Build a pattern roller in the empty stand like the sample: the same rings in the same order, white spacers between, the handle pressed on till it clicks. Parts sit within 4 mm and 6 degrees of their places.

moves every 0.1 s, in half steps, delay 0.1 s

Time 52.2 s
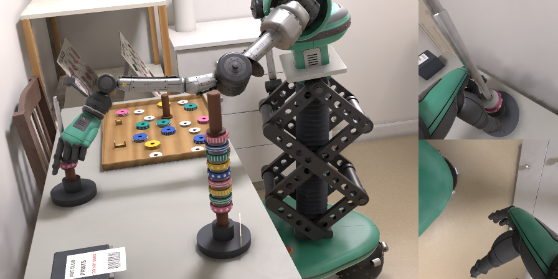C525 R567737780569570481442568545096t515488623i521606624m504606625r487607622l472604602e545609812 L394652562467593513537500593060t515503625i515401625m506457574r490460566l479461559e503610593

L583492498500502500500t500489500i500511500
L575498535500504500500t500495500i500510500e581516451
L559504572503506499500t500494500i500505500
L544510598503508499500t499500500i499500500
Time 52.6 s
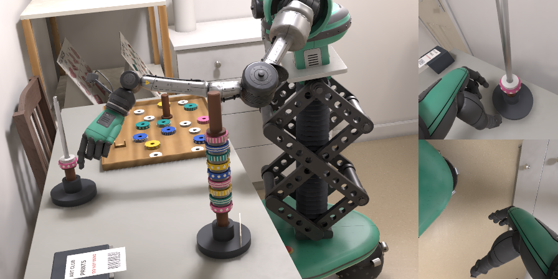C525 R567737780568570481442568545096t515488623i521606624m504606625r487607622l472604602e545609812 L409651564466593513538501592040t515492625i515416626m506457574r490460566l479461559e519615582

L536510609501508498500t500495500i500503500m500500499
L535512612501508498500t500499500i500502500m500500501
L537512613501508498500m500500499e517518506
L537514613503508499500t501494500i501507500m500500498r500500498l500500499e511520510
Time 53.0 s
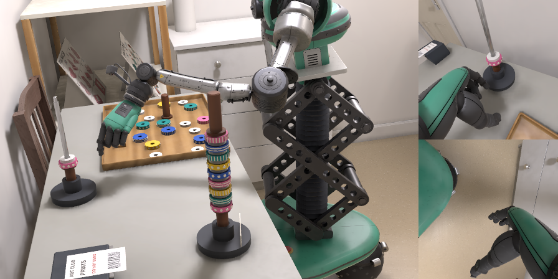C525 R567737780569570481442568545096t515488623i521606624m504606625r487607622l472604602e545609812 L417653586468593515543500590036t515488625i515418625m506457574r490460566l479461559e526619581

L535512612500508500500t500499500i500500499m500499500r500500501l500500501e506522515
L534512614500508500500i500499500m500500501r500500501e500526521
L532510614500508500500t500503500e496526526
L535512612503508499500t500502500e494528532
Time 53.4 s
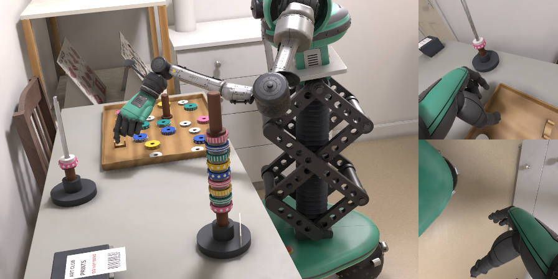C525 R567737780569570481442568545096t515488623i521606624m504606625r487607622l472604602e545609812 L425655608468593516547501588034t515487625i515419625m506456574r490460566l478461560e528623584

L535512612503506499500e491530535
L536512610501506498500
L533510612500508500500
L534510610500508500500
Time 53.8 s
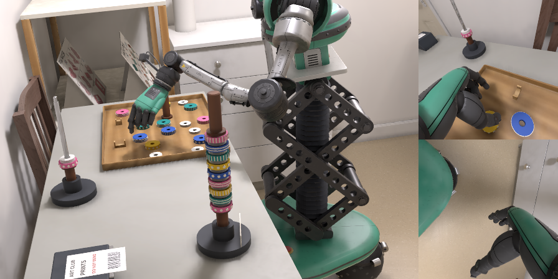C525 R567737780569570481442568545096t515488623i521606624m504606625r487607622l472604602e545609812 L432657631469593518551500586036t515488625i515418625m506456574r490460566l478461560e526629591

L536512610500508500500
L536512610501508498500e483524553
L535512612503508499500e481522557
L534518608502506501500e485522560
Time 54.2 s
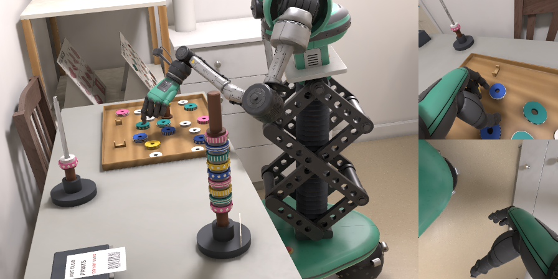C525 R567737780568570481442568545096t515488623i521606624m504606625r487607622l472604602e545609812 L439659654470593520556500583036t515488625i515418625m506456574r490460566l478461560e524635601

L532528601500506500500e489522560
L522536574
L513538544501504498500
L506526519
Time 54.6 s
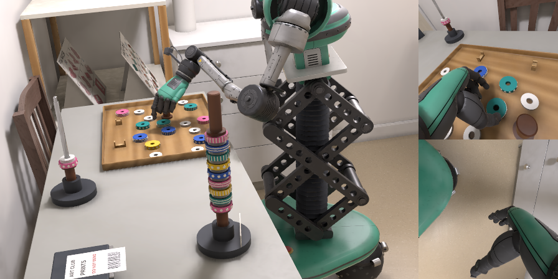C525 R567737780569570481442568545096t515488623i521606624m504606625r487607622l472604602e545609812 L445665672471593521559500581036t515488625i515418625m506456574r490460566l478461560e521639613

L503510505
hold
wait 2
L501516498499500502500t500495500i500505500
L499532496
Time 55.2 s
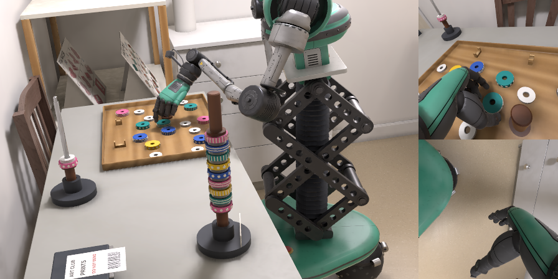C525 R567737780569570481442568545096t515488623i521606624m504606625r487607622l472604602e545609812 L446668673472593522560499580036t515488625i515418625m506456574r490460566l478461560e522640614

L501534496t500495500i500505500
L501522498t500496500i500505500
Lt500496500i500505500
Li500505500
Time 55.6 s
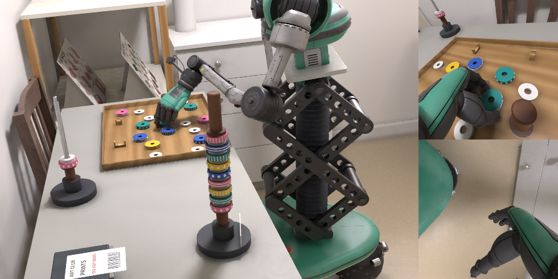C525 R567737780569570481442568545096t515488623i521606624m504606625r487607622l472604602e545609812 L446673673471593522560500580028t515483625i515424626m506456574r490460566l478461560e524641614

Lt499498499i500503499r500500499l501500499
L498502499t500493499i501507499m500500497r500500497l501500497
L497482495
L494456485t499492499m500500497r500500497
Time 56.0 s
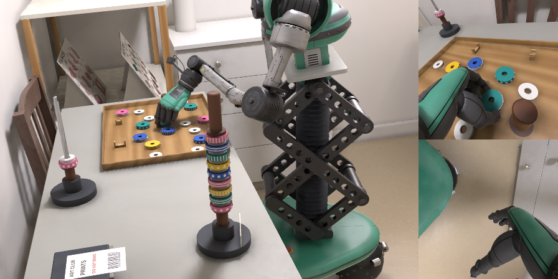C525 R567737780569570481442568545096t515488623i521606624m504606625r487607622l472604602e545609812 L446673673471593522560500580027t516483624i515426625m506456574r490460565l479461559e524641614

L484434459499496502500t499492499i500507499m500500497r500500497l500500497e483482475
L476426433500494500500m500500497r500500497
L469428414500492500500t500493499m500500497r500500497
L465432409500494500500m500500497r500500497l500499498
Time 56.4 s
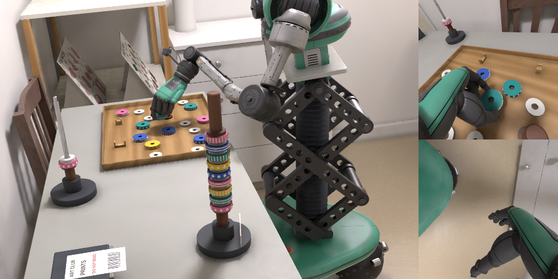C525 R567737780569570481442568545096t515488623i521606624m504606625r487607622l472604602e545609812 L443662665470593521558500582026t515482624i515426625m506456570r490460561l479461555e521638609

L463434406500494500500
L463434406500492500500t501493499m500500497r500499498e490466455
L465434407500492500500m500499498l500499499
L464436404498492499500
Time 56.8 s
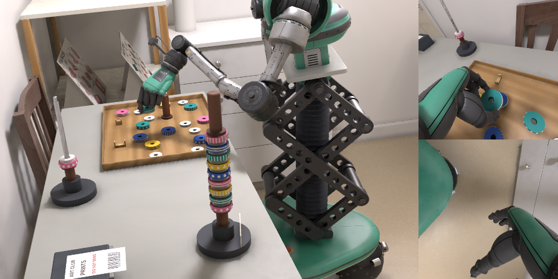C525 R567737780569570481442568545096t515488623i521606624m504606625r487607622l472604602e545609812 L435649646470593520554500584026t515482624i515426625m506456566r490460559l479460553e520633600

L464436404500492500500m500499499r499499499l500499499
L464434404499492502500
L466434405499492502500e488462467
L465434407499492502500
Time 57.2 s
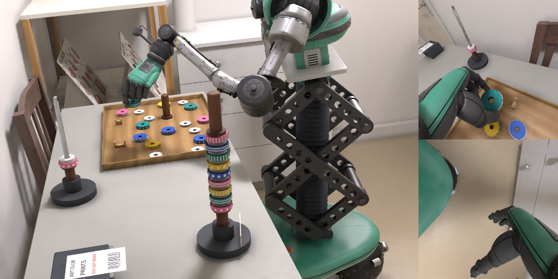C525 R567737780569570481442568545096t515488623i521606624m504606625r487607622l472604602e545609812 L428636627469593518549500587027t515482624i515426625m506455565r490459558l478459552e518626593

L463436406500492500500
L463436406500494500500
L464436404498492499500
L466434405497492501500
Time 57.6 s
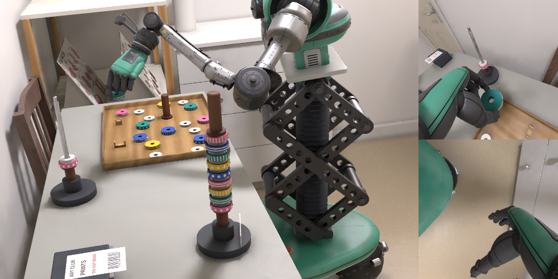C525 R567737780569570481442568545096t515488623i521606624m504606625r487607622l472604602e545609812 L420623608468593517545500589027t515482624i515426625m506455564r490459558l478459552e515618588

L466434405499492502500
L466436405499492502500e477452488
L464438404500492500500e473448491
L463442402500494500500
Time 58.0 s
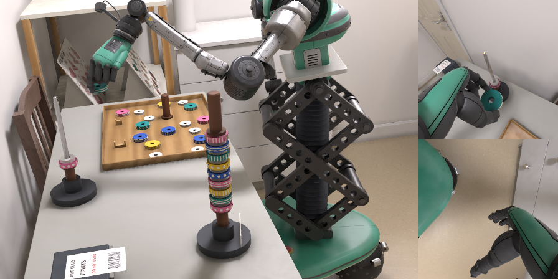C525 R567737780569570481442568545096t515488623i521606624m504606625r487607622l472604602e545609812 L413610588467593514540500592027t515482624i515426625m506455564r490459558l478459552e510610586

L461456399499494502500
L461470399
L467486414
L477494436
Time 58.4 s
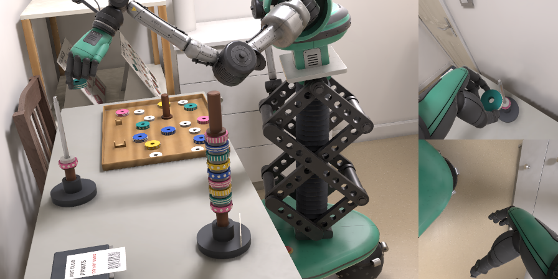C525 R567737780569570481442568545096t515488623i521606624m504606625r487607622l472604602e545609812 L405600568467593514537500593027t515482624i515426625m506455564r490459558l478459552e504600586

L488500467
hold
L497500501
L499500502500498500500t499493499i501508499r500499500
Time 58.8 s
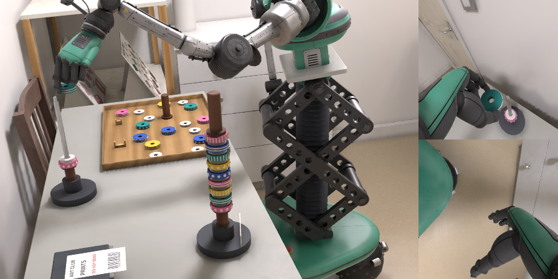C525 R567737780569570481442568545096t515488623i521606624m504606625r487607622l472604602e545609812 L402600559466593513537500593027t515482624i515426625m506455564r490459557l478459552e502596587

hold
L500500500
L489502503
L468504508
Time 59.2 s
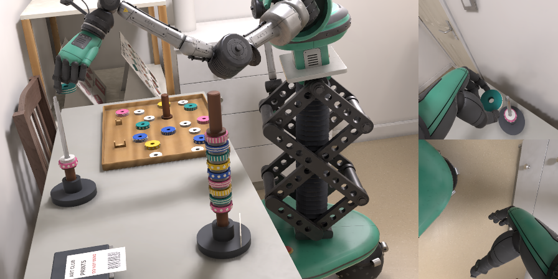C525 R567737780569570481442568545096t515488623i521606624m504606625r487607622l472604602e545609812 L402600559466593513536500593027t515482624i515426625m506455564r490458558l478459552e502596587

L455506515
L459508516
L474512510
L488518505
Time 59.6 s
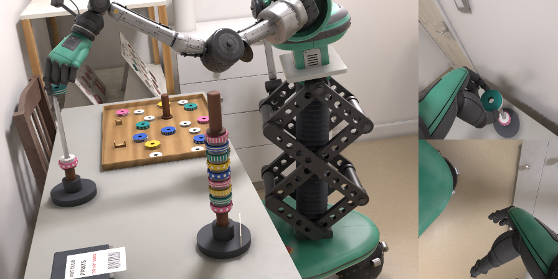C525 R567737780569570481442568545096t515488623i521606624m504606625r487607622l472604602e545609812 L394601562466593513536500593027t514482624i515426625m506455564r490458558l478459552e497593592

L498526499
L501532498
L501542498
L500556500
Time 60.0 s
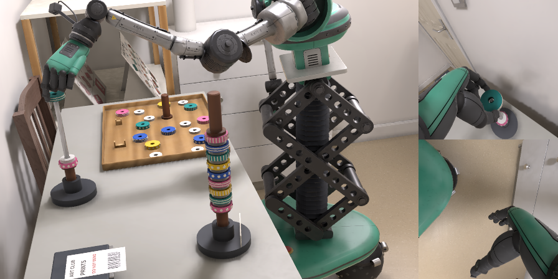C525 R567737780569570481442568545096t515488623i521606624m504606625r487607622l472604602e545609812 L393606562466593513536500593027t514482624i515426625m506455564r490458558l478459552e496594593

L500572500
L500584500
L500590500e518534495
L500592500
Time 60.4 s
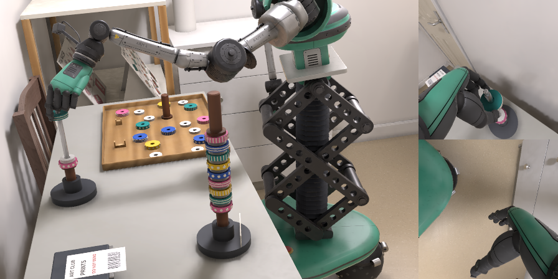C525 R567737780569570481442568545096t515488623i521606624m504606625r487607622l472604602e545609812 L393620562466593513536500593027t514482624i515426625m506455564r490458558l478459552e499601592

L500590500
L500588500
L500572500
L500554500
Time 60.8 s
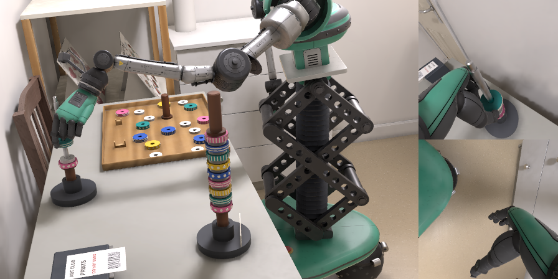C525 R567737780569570481442568545096t515488623i521606624m504606625r487607622l472604602e545609812 L393638562466593513536500593027t514482624i515426625m506455564r490458558l478459552e502607592

L500532500
hold
hold
Lt501493499i501507499
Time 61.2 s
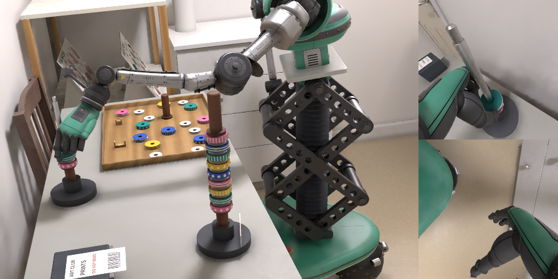C525 R567737780569570481442568545096t515488623i521606624m504606625r487607622l472604602e545609812 L393646562466593513536500593027t514482624i515426625m506455564r490458558l478459552e503610593

hold
hold
Lt500496500i500502500
Lt500507502i500490502m500501503r500500501
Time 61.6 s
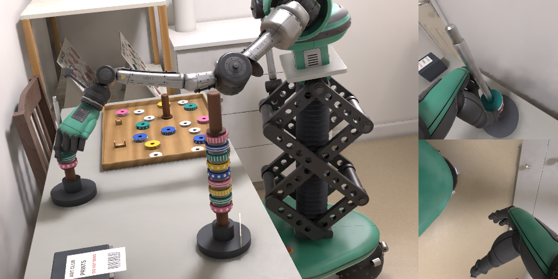C525 R567737780569570481442568545096t515488623i521606624m504606625r487607622l472604602e545609812 L393646562466593513536500593027t515482624i515426625m506455564r490458558l478459552e503610593

Lt501516502i500476501m500501506r500501504l501500502
Lt500523500i500472498m500502508l501503503
Lt500523497i501482497m500500507r500503504l500501503
Lt500516497i501490497r500502504l500501505
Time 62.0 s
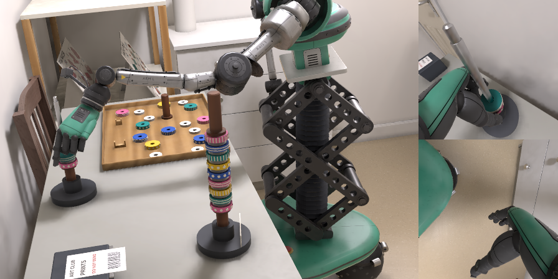C525 R567737780569570481442568545096t515488623i521606624m504606625r487607622l472604602e545609812 L393646562466593513536500593051t516497626i515404627m506457570r490459561l479459554e503610593

Ll500500504
Lt500503499i500494498l501501504
Lr500499501l500500501
L503500499t500498501i500503501r500499502l500500501
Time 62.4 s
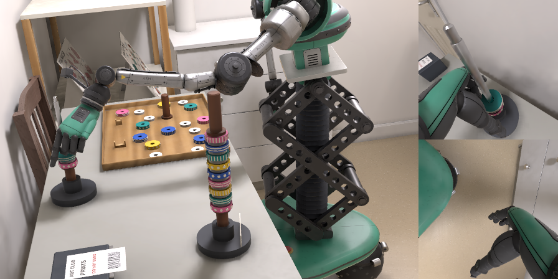C525 R567737780569570481442568545096t515488623i521606624m504606625r487607622l472604602e545609812 L393646562466593513536500593071t515512623i516396624m506456574r490461565l479461559e503610594

L522496490t500493501i500509501
L547494484t500487502i500512501
L573492482500504500500t500488501
L587496492500508500500t500490500i500504498e594520438
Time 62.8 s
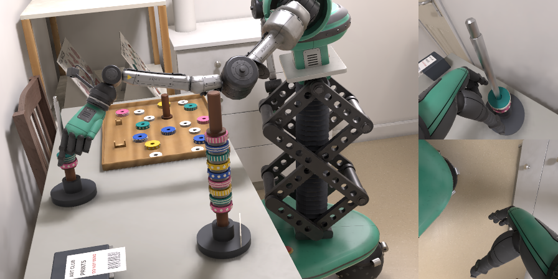C525 R567737780569570481442568545096t515488623i521606624m504606625r487607622l472604602e545609812 L399646560466593513536500593057t515504624i516408627m506456574r490460566l478461560e507612590

L586504522500518500500i500506491
L577514555501526498500t500498497i500510484
L567522579501530498500t500495493i500511483
L559524589501532498500t500490486i499503492
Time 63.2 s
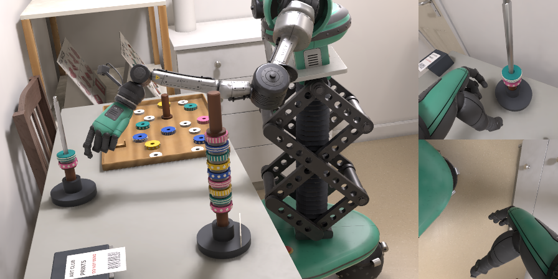C525 R567737780569570481442568545096t515488623i521606624m504606625r487607622l472604602e545609812 L416647566468593517548501588043t515496624i516419615m506456574r490460566l478461560e526615579

L558526593501534498500t501489486i500500499
L558526593503536499500t500495498i501503498m500500499r500500499l501500499e562490478
L558528594502536501500t499503502i501502497m500501500l501500500e557488481
L558528594502534501500t499500497i500500499e549488484
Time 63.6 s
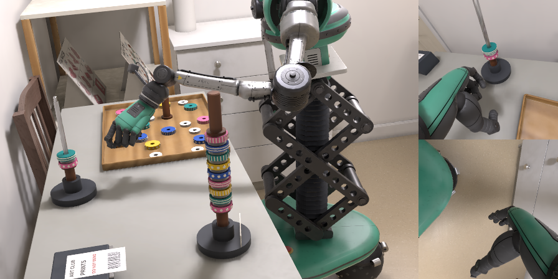C525 R567737780569570481442568545096t515488623i521606624m504606625r487607622l472604602e545609812 L428652584473593524567500575031t516485613i516423609m506456574r490460566l479461559e540615574

L558528594501534498500t500497495i500501500l500500499
L556526592501534498500t500500496i500499500l500501500
L556526592501534498500t500501501i500500499l500501500
L556528592501534498500t500499497m500499500r500500501l500500501
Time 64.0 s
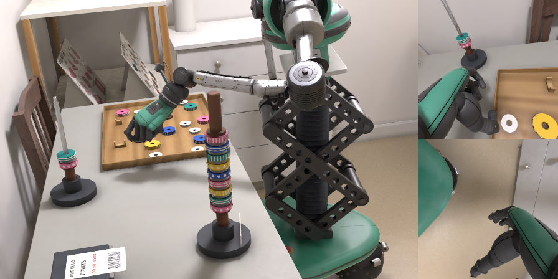C525 R567737780569570481442568545096t515488623i521606624m504606625r487607622l472604602e545609812 L440658603479593529582500557030t516485610i516423608m506457574r490460565l479461559e549614572

L556526592502534501500t500498497
L556526592502534501500
L558528593501534498500e515498499
L558528593501534498500e508500501
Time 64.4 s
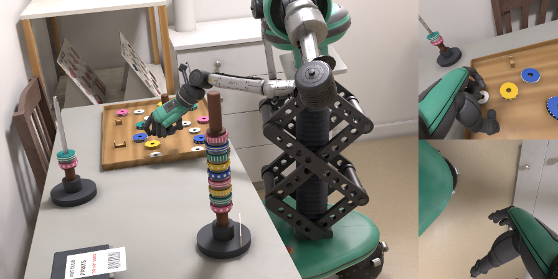C525 R567737780569570481442568545096t515488623i521606624m504606625r487607622l472604602e545609812 L452663622487593533593500536030t516484607i516422607m506456574r490460566l479461560e555614572

L557526590500532500500e507506504
L557528590500532500500
L555526589500532500500
L552524586501532498500
